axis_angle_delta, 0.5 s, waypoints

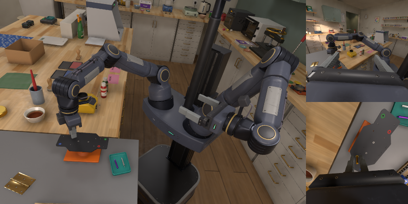R 630 -123 87, 0 0 -100, 12 99 0, 15. L 358 215 341, 7 -100 -7, -100 -6 -3, 110. Camera 848 453 702, -62 -52 -59, -71 69 14

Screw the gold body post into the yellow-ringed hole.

right position: 0.0 0.0 -0.1; rotation: 0.00 0.01 -1.00 6.1; gripper: 0.0
left position: 0.0 0.0 0.0
